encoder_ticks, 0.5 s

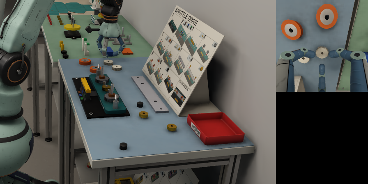R joints -36 15 98 -8 59 -20, 379 271 37, -1 -1 -100, 51 86 -1, 39, tips 0 -28 132, 24 14 133, -24 14 133. Torso joints 147. Base. Camera -41 -1401 639, 29 87 -40, 95 -29 8
1639,2213,3165,1961,2719,1821,39,0,-28,132,24,14,133,-24,14,133,147,0,0,2048

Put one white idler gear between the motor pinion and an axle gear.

1643,2228,3176,1960,2690,1819,47,0,-32,132,27,16,133,-28,16,133,147,0,0,2048
